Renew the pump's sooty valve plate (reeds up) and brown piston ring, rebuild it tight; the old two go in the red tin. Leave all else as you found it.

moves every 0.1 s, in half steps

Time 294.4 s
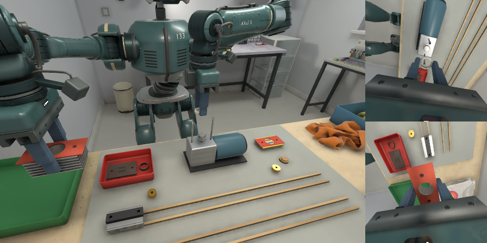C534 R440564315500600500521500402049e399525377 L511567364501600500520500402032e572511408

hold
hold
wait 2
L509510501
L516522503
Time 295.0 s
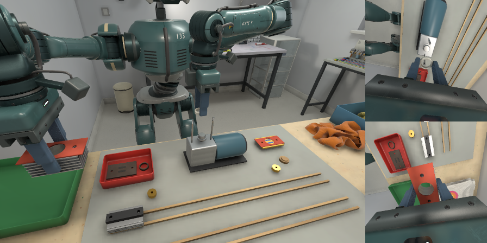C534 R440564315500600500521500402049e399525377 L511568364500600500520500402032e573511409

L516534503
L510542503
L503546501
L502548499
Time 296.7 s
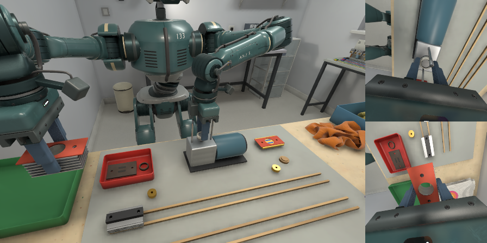C534 R440564315500600500521500402049e399525377 L514590365500600500520500402032e575521406

L500504500
L500506500
L500506500
L500506500
L500508500
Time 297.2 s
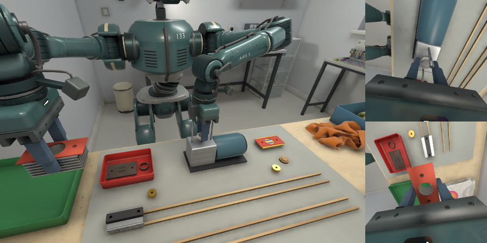C534 R440564315500600500521500402049e399525377 L514591365500600500520500402032e575522406

L500510500
hold
hold
L500510500500500500511
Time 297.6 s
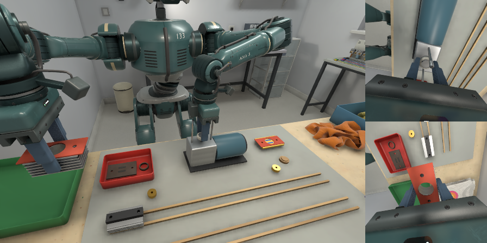C534 R440564315500600500521500402049e399525377 L514591365500600500520500402032e575522406

hold
hold
hold
L501490502
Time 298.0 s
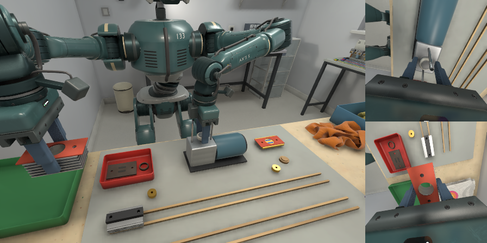C534 R440564315500600500521500402049e399525377 L514592365500600500520500402043e575522406

L500478500
R508498504 L500458500
R519498512 L500436500
R540498528 L500420500e498460513
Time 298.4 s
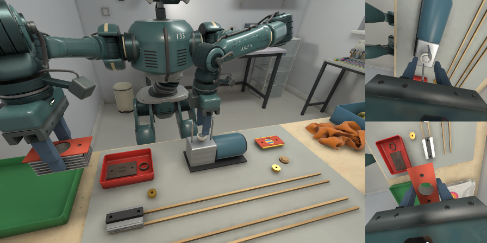C534 R443564316500600500521500402049e399525377 L514582365500600500520500402043e575519407

R561500544 L500414500e497458514
R576500555 L506422504500500500534e501466515
R583500559 L520444508e513478519
R588500559503500501500e528490494 L543472512e533492526
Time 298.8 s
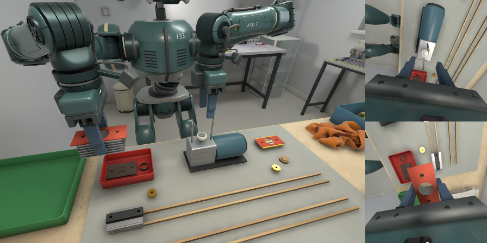C534 R459565328500600499521499402049e401525376 L516567366500600500520500402058e576512410

R588498561 L570500517e554506536
R588498561 L587524523e568518545
R588498561 L593540526e570526551
R586500560 L593548526e566532552
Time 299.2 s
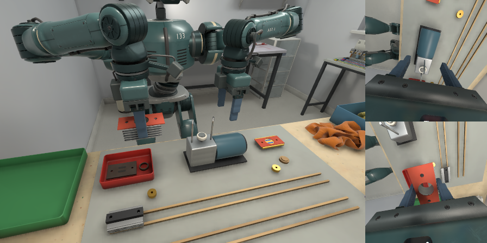C534 R475565339499600500521500402049e409523374 L532571369500600499520499402077e589515419

R586500560 L592554524e560534555
R587500562 L590556525e554534555
R587500562 L588558525e550538556
R586498560 L588560525e543536554
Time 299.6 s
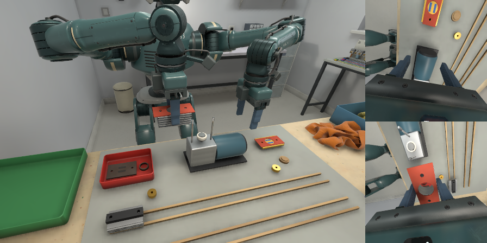C534 R496565354500600500521500402049e421521373 L553585375500600499520499402077e601522431

R583500557 L585560524e536534553
R568500547 L585560524e533532554
R548500533 L585562524e527530552
R528498518 L583562523502500499500
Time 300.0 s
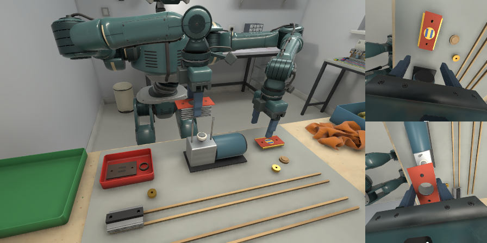C534 R509566363500600500521500402049e433520374 L572598380500600500520500402077e608529443

R511498507 L580560522
R501498502 L566552518
L547536513
L526520507
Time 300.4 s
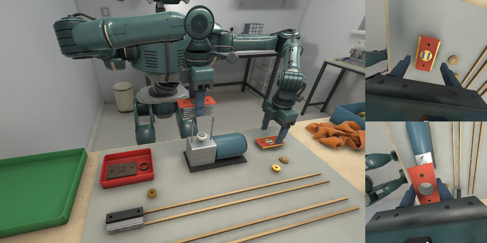C534 R509566363500600500521500402049e434520374 L584607383500600500520500402077e611534450

hold
hold
L499498498
hold
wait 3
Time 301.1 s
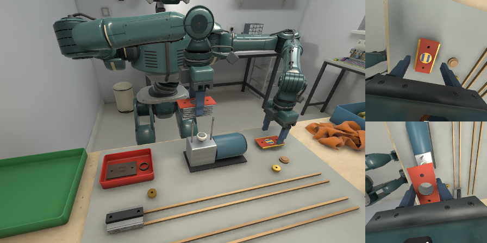C534 R509566363500600500521500402049e434520374 L585608383500600500520500402077e612535451

R514504503 L500514500
R527512505 L501528502
R532522505501500502500 L501536502
R525524504 L501534502
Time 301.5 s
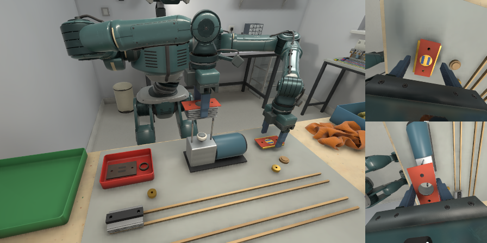C534 R513568364500600500521500402049e438521374 L585613383500600500520500402077e612536450

R514520503 L500526500
R504516501 L500518500500500500469
R500512500 L500508500
R500508500
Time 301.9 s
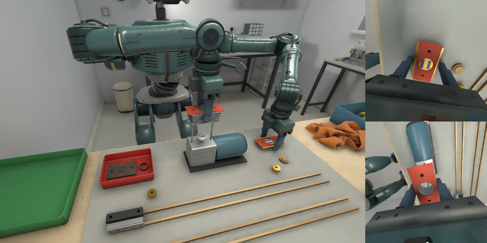C534 R515572365499600500521500402049e440523374 L585617383500600500520500402063e611537449

hold
hold
hold
R499512498 L500496500
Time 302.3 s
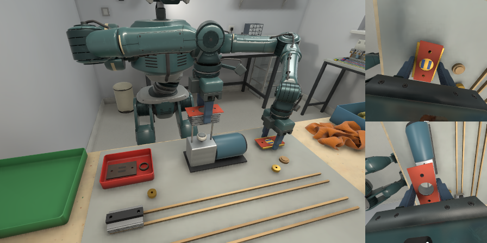C534 R515573365500600500521500402049e440524374 L585617383500600500520500402058e611538449

R499526498 L500490500
R499540498 L499474498
R499546498 L497458497
R499548498 L495436491e499476504
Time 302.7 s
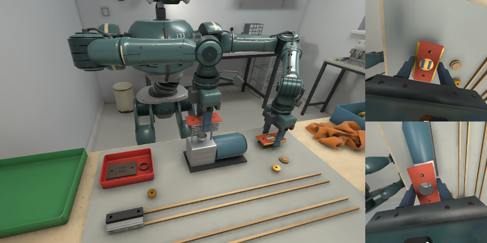C534 R515582365500600500521500402049e440527373 L584611383500600500520500402057e612536450

R499544498 L492418484e497470497
R499534498 L489408476e493468488
R499524498 L487406471
R499524498 L486406467
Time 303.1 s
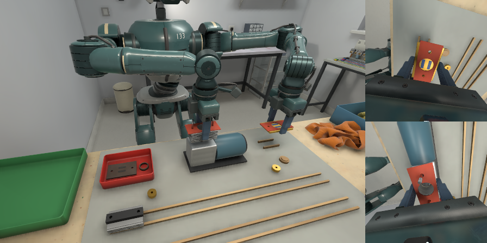C534 R515589365500600500521500402049e440531373 L582591378500600500520500402057e610530448

R499526498 L486406467
R499522498 L486410467
R499518498 L486418469
R499512498 L489440476498500501500e486474480
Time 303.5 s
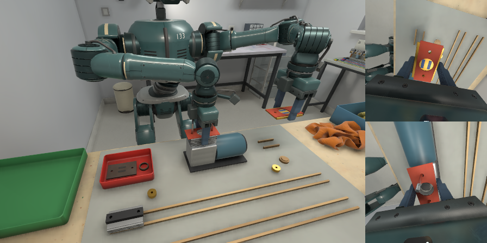C534 R515594365500600500521500402049e440534372 L579574371500600500520500402057e607524442

R499506498 L493462486e490478489
R499504498 L498482494
hold
hold
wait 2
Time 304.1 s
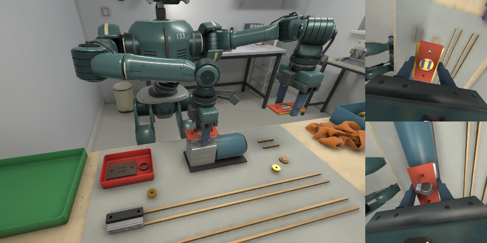C534 R515594365500600500521500402049e440534372 L579570370500600499520499402057e606521441

R499506498500500500511
hold
hold
hold
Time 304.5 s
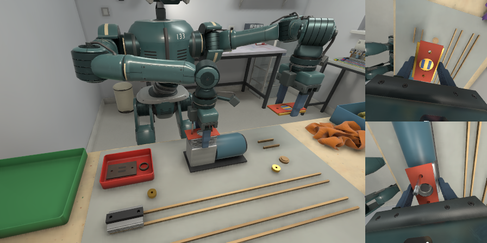C534 R515595364500600500521500402060e440535372 L579571370500600500520499402057e606521441

R501496502
R501486502
R500472500
R500446500
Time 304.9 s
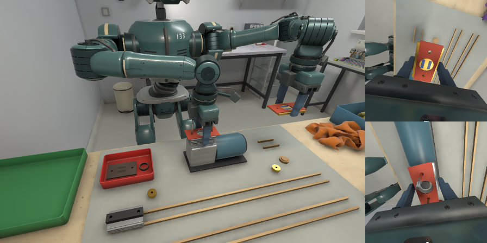C534 R515591364500600500521500402060e440533372 L579571370500600499520499402057e606521441

R501426502
R501414502
R498414501
R493426494
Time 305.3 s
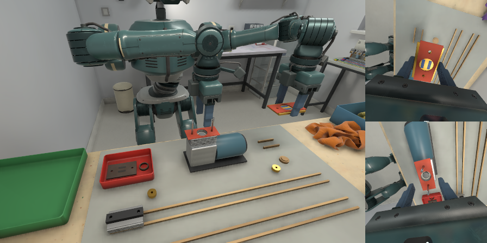C534 R515573364500600500521500402060e440525374 L579571370500600499520499402057e606521441

R484444487502500499514 L497498499
R466470466 L484498497
R447496447500500500500 L467498497
R433520433 L440496494
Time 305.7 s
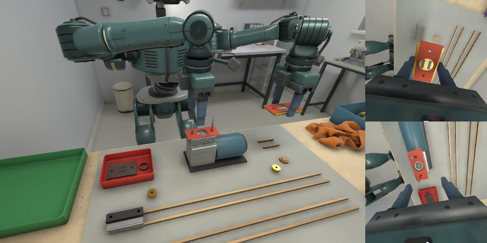C534 R507568356500600500521500402074e435522374 L574570370500600499520499402057e605521439

R430534430 L418494492
R430544430 L402494489e468480454
R430548432 L396496489e463478452
R433550433 L394496490e458478449
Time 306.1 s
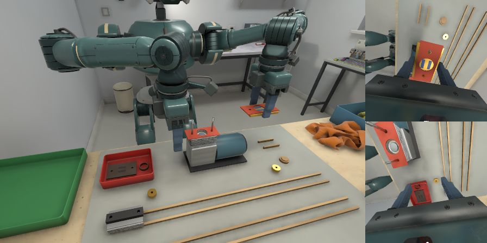C534 R492577341500600501521501402074e424528372 L554570368500600500520500402057e599517430

R433552433498502501500 L397496491
R435554434 L396494489
R435554434 L396494489
R435556434 L396496489e438484448
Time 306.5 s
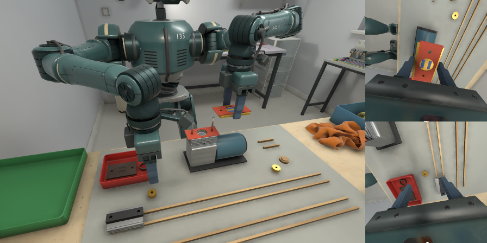C534 R479589327499600500520501402074e418534371 L532569366500600500520500402057e588514419

R434558437 L397496491e433482452
R437556438 L400496490e432486455
R443552442497502499500 L407494491e434490460
R459540458 L430496494e449494472
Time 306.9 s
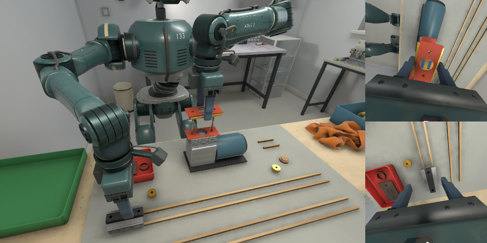C534 R467599316500600500520501402074e416540371 L513569364500600500520500402057e574511409

R473526474 L456498497e467496485
R487512488 L480498499
hold
hold
hold
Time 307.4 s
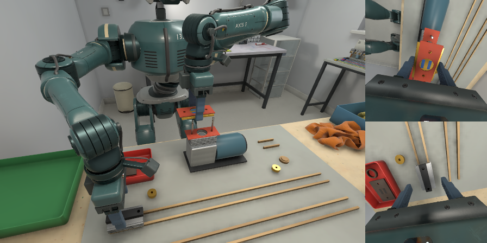C534 R463603312500600500520500402074e416542371 L507569364500600500520500402057e569511407

L500498500500502500500
hold
hold
hold
R500512500 L514504503
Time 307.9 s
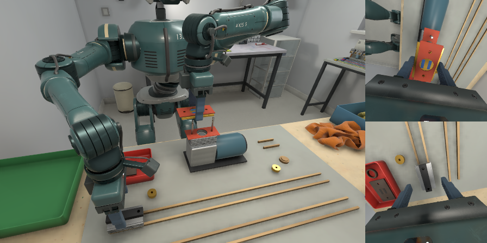C534 R463603312500600500520500402074e416542371 L507569364500600500519500402057e569511407

R500524500 L527512505
R500542500 L534520505500498500500
R500552500 L527522503
R498546501 L514520503
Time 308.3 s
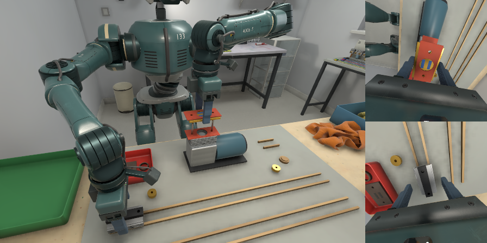C534 R464609312500600500520500402074e417546371 L513572365500600500520500402057e574513409

R498532501 L504514501
R499520498 L501510502
R500514500 L500508500
R500508500
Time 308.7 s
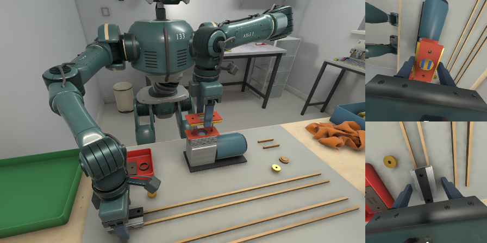C534 R463616312500600500520500402074e418548371 L514575365500600500520500402057e575515409

hold
hold
R500498500500500500460
hold
